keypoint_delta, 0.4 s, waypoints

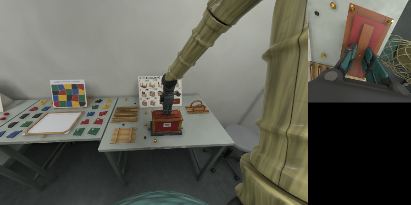R 87 469 528, 1 100 1, 6 1 -100, 25. Base. Camera 648, 0 60 80, 100 0 0

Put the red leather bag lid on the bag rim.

R501509499501500476498499526 B500500500
